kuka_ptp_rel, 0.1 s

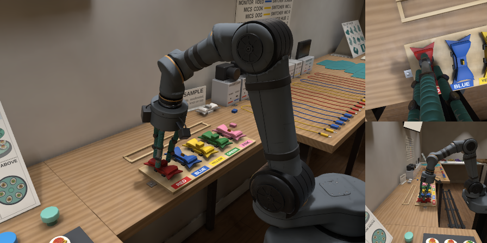R joints -55 51 10 109 -16 56 -42, 520 150 916, 22 1 -97, 50 -86 11, 31. Torso joints 632. Base. Camera -52 613 1383, 65 -63 -43, -69 -72 0

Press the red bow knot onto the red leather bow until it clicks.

PTP_REL {A1 -0.03, A2 -0.07, A3 -0.34, A4 -0.09, A5 -0.17, A6 0.49, A7 -0.03}
GRIP(26.5)
